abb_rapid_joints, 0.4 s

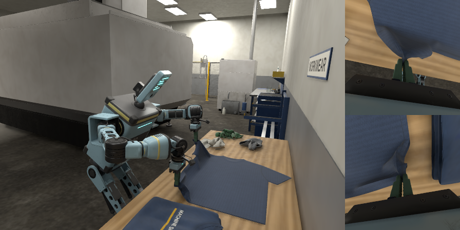R joints 121 46 -93 103 90 -88 56, 517 -233 873, 0 -1 -100, 2 -100 1, 5. L joints 115 53 -71 120 91 -104 67, 451 239 957, 7 1 -100, 1 -100 -1, 4. Torso joints 362. Base. Camera 932 -1200 1449, -41 89 -20, 90 43 2
T_ROB_R: MoveAbsJ [120.7,46.3,-92.7,103.1,89.6,-87.9,55.7], vmax, fine, tool0;
T_ROB_R: g_MoveTo 5.5;
T_ROB_L: MoveAbsJ [115.3,52.6,-70.7,120.1,91.2,-103.8,67.4], vmax, fine, tool0;
T_ROB_L: g_MoveTo 4.5;
Set_torso [362.2];
Set_base [0.0,0.0,0.0];

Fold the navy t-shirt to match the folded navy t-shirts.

T_ROB_R: MoveAbsJ [120.7,42.8,-91.9,95.5,90.1,-88.7,51.6], vmax, fine, tool0;
T_ROB_R: g_MoveTo 6.7;
T_ROB_L: MoveAbsJ [117.3,47.7,-70.8,108.0,87.0,-103.6,59.5], vmax, fine, tool0;
T_ROB_L: g_MoveTo 6.6;
Set_torso [364.3];
